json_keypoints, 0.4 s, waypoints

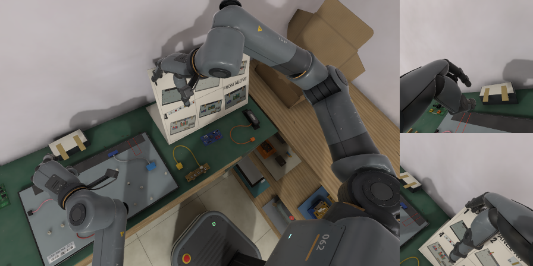R 603 -146 274, 0 0 -100, 100 0 0, 96, tips 17 -13 122, 29 106 124, 6 107 125, -18 107 121. L 690 194 118, 54 -10 -84, -81 -32 -49, 16, tips 17 -23 123, 25 -67 125, 6 -43 75, -13 -40 67. Base. Camera 367 117 733, 17 -43 -89, -72 -67 18
{"right": {"points": [602.7, -146.0, 393.8, 544.7, -146.0, 273.8, 660.7, -145.9, 273.7], "thumb": [16.8, -12.7, 121.9], "index": [29.1, 105.9, 123.5], "middle": [5.6, 107.0, 124.6], "ring": [-18.0, 106.8, 121.1]}, "left": {"points": [625.3, 205.9, 217.9, 675.5, 188.6, 108.8, 704.4, 199.8, 126.2], "thumb": [17.3, -23.0, 123.3], "index": [25.3, -67.0, 124.7], "middle": [5.6, -43.2, 74.8], "ring": [-13.1, -39.7, 66.6]}, "base": [0.0, 0.0, 0.000]}

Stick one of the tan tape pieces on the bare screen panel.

{"right": {"points": [602.5, -146.0, 394.2, 544.5, -145.9, 274.2, 660.5, -145.9, 274.2]}, "left": {"points": [635.7, 197.6, 183.0, 694.5, 179.5, 78.3, 722.5, 192.8, 98.3], "thumb": [16.3, -23.1, 123.2], "index": [25.3, -69.5, 124.5], "middle": [5.6, -44.4, 74.7], "ring": [-13.1, -39.5, 66.8]}}
